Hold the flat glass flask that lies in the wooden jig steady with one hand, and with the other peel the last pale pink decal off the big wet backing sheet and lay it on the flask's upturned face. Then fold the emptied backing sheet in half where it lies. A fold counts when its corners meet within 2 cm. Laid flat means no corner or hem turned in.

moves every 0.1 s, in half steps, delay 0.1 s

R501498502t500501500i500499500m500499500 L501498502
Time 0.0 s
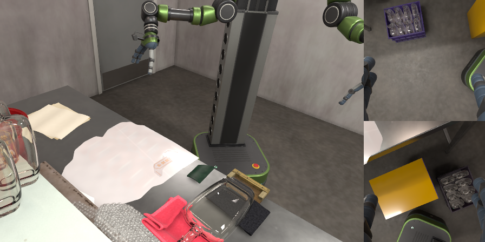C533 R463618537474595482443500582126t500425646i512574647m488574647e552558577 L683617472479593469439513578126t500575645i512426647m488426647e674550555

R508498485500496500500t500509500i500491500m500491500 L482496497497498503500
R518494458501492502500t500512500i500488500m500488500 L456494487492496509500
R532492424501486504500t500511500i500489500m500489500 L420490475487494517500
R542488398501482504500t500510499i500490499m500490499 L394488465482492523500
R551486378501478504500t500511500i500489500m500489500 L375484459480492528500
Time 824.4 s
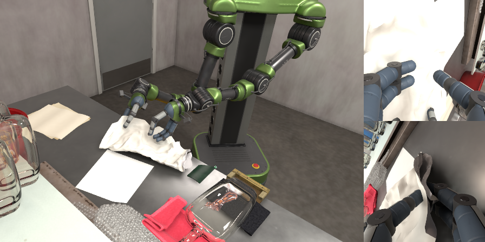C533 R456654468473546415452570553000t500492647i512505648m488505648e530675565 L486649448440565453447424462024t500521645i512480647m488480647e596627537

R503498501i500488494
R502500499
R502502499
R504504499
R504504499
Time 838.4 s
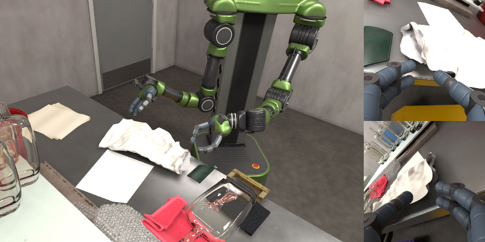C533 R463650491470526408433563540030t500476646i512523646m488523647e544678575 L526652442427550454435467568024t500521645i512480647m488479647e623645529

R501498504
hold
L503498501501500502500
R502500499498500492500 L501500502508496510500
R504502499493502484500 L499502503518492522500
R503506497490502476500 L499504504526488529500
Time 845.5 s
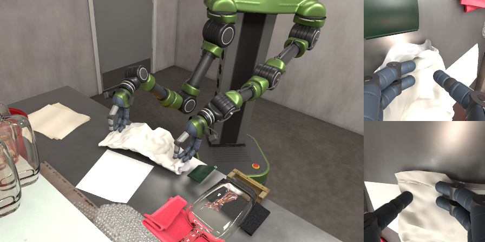C533 R447652460482585450529553580030t500476646i512523646m488523647e515666546 L511652425456581461440441446024t500521645i512480647m488480646e602613523

R497512505 L509512501
R497512505 L509512501
R497512505 L507512502
R499512504 L505512503m500499500
R499512503 L505510503
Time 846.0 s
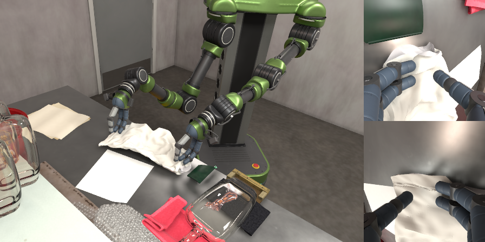C533 R447655460482585450529553580030t500476646i512523646m488522647e515666547 L511655424456581461440441446023t500521645i512480647m488481646e602613522

R501510502 L505510503
R501506502m500501500
Lm500497501
R501500502 Lm500496501
Rm500503501
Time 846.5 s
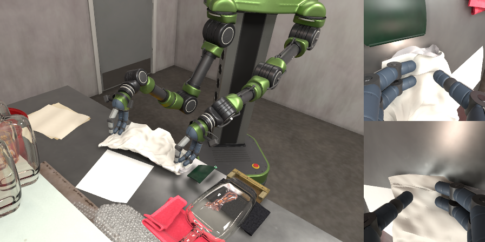C533 R447656460482585450529553580029t500476646i512523646m488521646e516667548 L512656424456581461440441446023t500521645i512480646m488482646e602612522

Ri500500501
Lm500495502
Ri500501501
Rm500503501 Lm500495502
R503492501 L504494505m500495502
R503484501m500504501 L502486506
R504478501i500501500 L502480506m500495501
R504474499 L500474506
R504474499i500500499m500499500 L501472508m500499499
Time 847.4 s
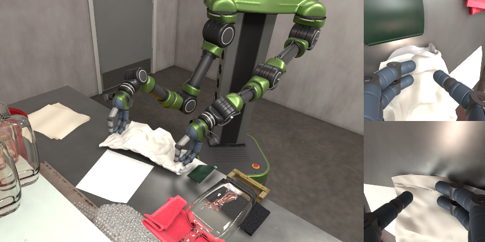C533 R447654460482585450529553580031t500476646i512523647m488525647e515666548 L511655424456581461440441446025t500521645i512480647m488477648e602613522

R504472501 L501470508m500502499
R507464502 L501462510m500503499
R510452505 L502452512
R513444508m500499499 L501442516
R514442510 L504442518m500501500
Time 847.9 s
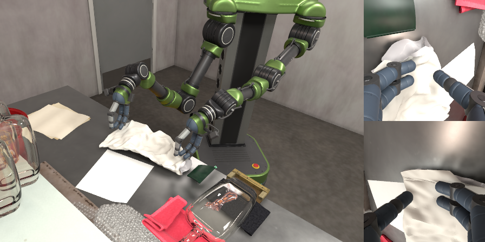C533 R447649460482585450529553580031t500476646i512523646m488524647e513665546 L511649425456581460440441446024t500521645i512480647m488479647e602615523

R517454520496494506500 L509456522493508498500
R520470529490488514500 L517474526484518497500
R521486539486482521500 L524492528477528495500
R522494541485480524500 L526498529473532494500
R520496542485478524500 L528500529473534494500
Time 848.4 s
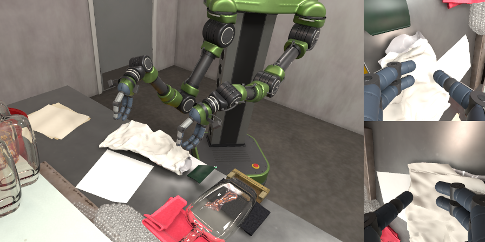C533 R451641465479581445519559579030t500476646i512523646m488523646e513665547 L513642430454578458434438457024t500521645i512480647m488480647e605624525

R520496542485478524500 L526500529473534494500
R521496544483478525500 L526500529473534494500
R521496544483480525500 L526500529473534494500
R521496544485480524500 L528500529473534494500
R520494542485478524500 L528500529475534495500
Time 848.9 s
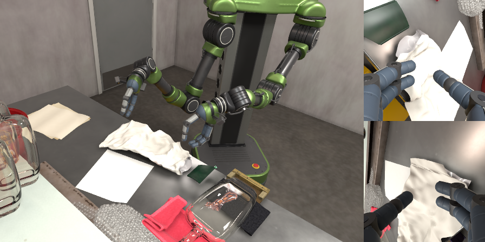C533 R455640473475570433497568573030t500476646i512523646m488523646e520671557 L518642435447572455425436486024t500521645i512480647m488480647e612635528

R520496542484478522500 L526502529475534495500
R520496542485478524500 L526502527473534494500
R519504538483480526500 L523508524471532495500
R517512534485484530500 L518512517468532493500
R514522531483486533500 L514518512467530494500
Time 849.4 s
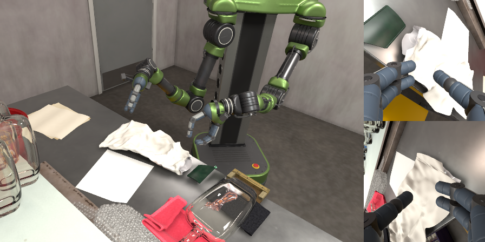C533 R458640480475558423475573563030t500476646i512523646m488523646e527674565 L523643440440566455422439515024t500521645i512480647m488480647e617642530

R514524529484486535500 L513520508464530493500
R513526527484486535500 L513524508464528493500
R513526527484486535500 L513524508464530493500
R513526527484486535500 L513522506465530495500
R513526527484486535500 L513522506465530495500
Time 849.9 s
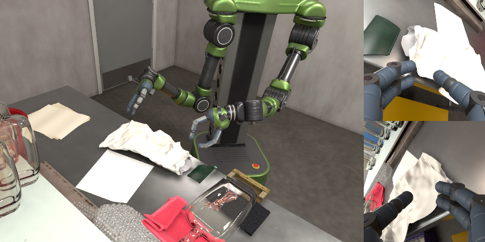C533 R461645486470543414452571552030t500476646i512523646m488523646e537677571 L525647441433558453425451545024t500521645i512480647m488480647e621645530

R513524527484486535500 L513522506465528495500
R511524526485486532500 L511522507466528492500
R509516520487490525500 L508514506475520495500
L506508504486512496500
hold
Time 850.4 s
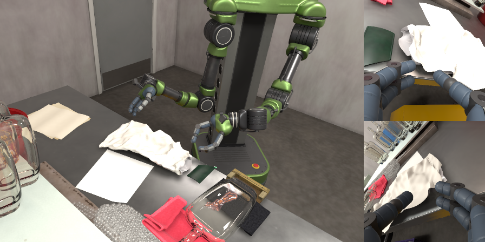C533 R463649490471527408433563540030t500476646i512523646m488523646e543678574 L527651442427550453434466567024t500521645i512480647m488480647e623645529

hold
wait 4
L500498500
hold
hold
L502498499
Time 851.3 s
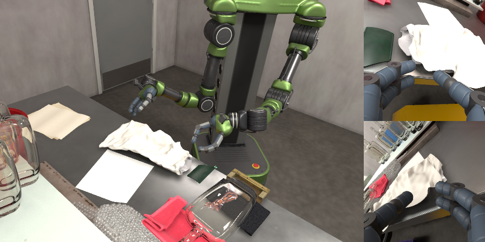C533 R463650490471526408432562539030t500476646i512523646m488523646e543678575 L527652442427550454435467568024t500521645i512480647m488480647e623645529

hold
hold
R501502502497502490500 L501500502508496510500
R501504502494502481500 L501502502518492522500
R499508503491504473500 L501506504526488529500
R499508503489504472500 L501506504528488533500
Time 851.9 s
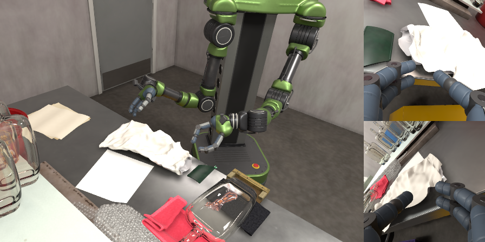C533 R463650490471526408435565539030t500476646i512523646m488523646e544678575 L527652442425548454435462566024t500521645i512480647m488480647e624645529

R499508503489504472500 L499506504528486535500
R499508503489504472500 L499504503528486535500
R498508501489504472500 L499506503530486534500
R498508501489504472500 L499506503530488534500
R500508500489504472500 L499506504528488535500
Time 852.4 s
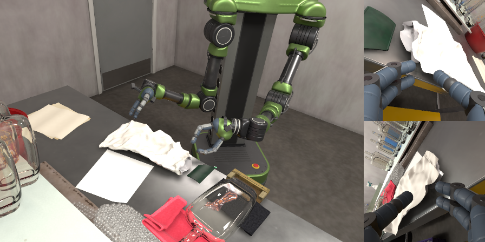C533 R463652490474525407450579535030t500476646i512523646m488523646e546678576 L526653442419540456442436550024t500521645i512480647m488480647e626649532

R501508502489504472500 L499506504528486535500
R501508502489504472500 L499506504528486533500
R499508503489504472500 L499504503528486533500
R498508501489504472500 L499506504530486532500
R498508501489504474500 L499506504528488533500
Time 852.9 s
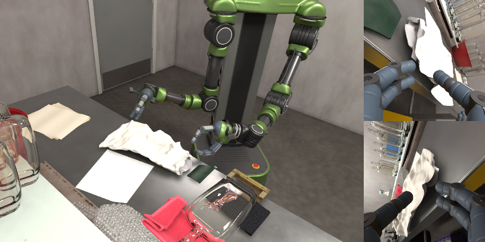C533 R462654490476523406468590530030t500476646i512523646m488523646e549678576 L526654442415529456456416530024t500521645i512480647m488480647e626653536

R500506500494504481500 L499504503520490523500
R501502502 L501502502511494513500
hold
hold
hold
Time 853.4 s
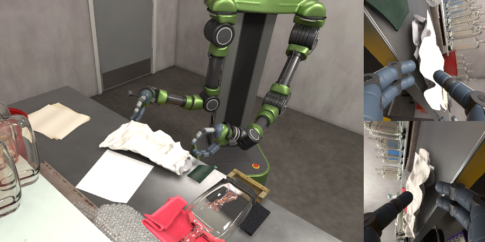C533 R462655490477521405480594526030t500476646i512523646m488523646e550678577 L525655443414522454467407516024t500521645i512480647m488480647e626654538

L499496498508496493500t500502500i500498500m500498500
L496496495517494488500
L496494493524490482500
L495494491525488481500
L495492491525488481500
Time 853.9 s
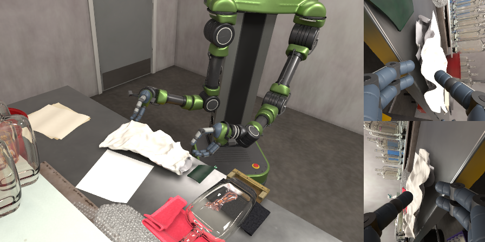C533 R462655490477521405480594526030t500476646i512523646m488523646e550678577 L525656442417530454462408508027t500523645i512478647m488478647e626655539

L495492491527488481500
L495494491527488481500
L494494489527488479500
L494496489524488482500
L494496487518488486500
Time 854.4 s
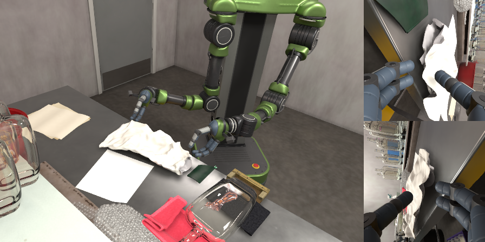C533 R462655490477521405480594526030t500476646i512523646m488523646e550678577 L524656440426550455450414488028t500523645i512478647m488478647e623653538

L492500490517490486500
L490498489515490487500
L491500490515490487500
L490500489515490489500
L492500488515490489500
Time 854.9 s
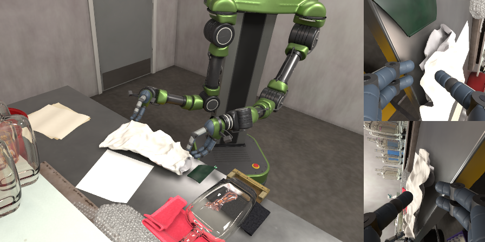C533 R462655490477521405480594526030t500476646i512523646m488523646e550678577 L522656437435562457443422474028t500523645i512478647m488478647e619648535

L492498488515490489500
hold
L497498497
hold
hold
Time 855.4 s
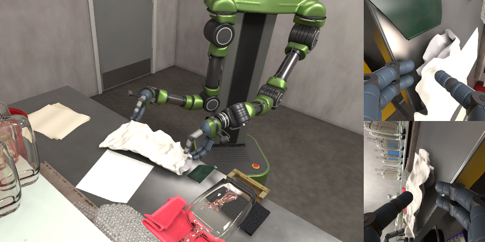C533 R462655490477521405480594526030t500476646i512523646m488523646e550678577 L521656435441570459440429464028t500523645i512478647m488478647e616643532

hold
L497498499
L496498495
L493498492
L492498490
L492498494492506496500
